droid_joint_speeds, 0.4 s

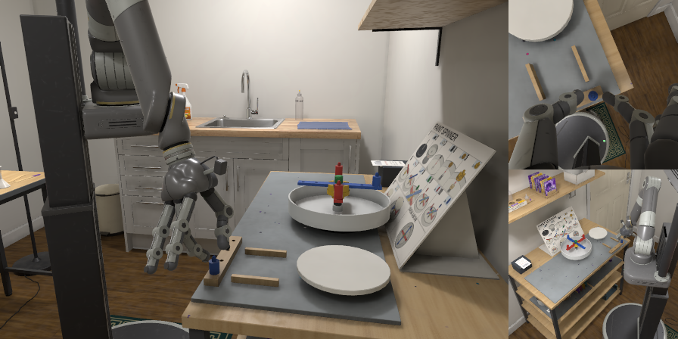R joints 96 40 17 127 1 -8 66, 196 -507 84, 22 -34 -91, -84 -54 -1, 32, tips 0 -29 176, 30 124 157, 0 27 178, -30 124 157. Torso joints 894. Base. Camera 33 -1181 416, 34 91 -25, 93 -36 -2

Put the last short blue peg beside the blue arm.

[-0.07, 0.02, -0.08, -0.01, -0.26, -0.02, 0.29, 0.78, 0.000, 0.000, 0.000, 0.000, 0.000, 0.000, 0.000, 0.000, 0.000, 0.000, 0.000, 0.000, -0.002, 0.000, 0.000, 0.000]
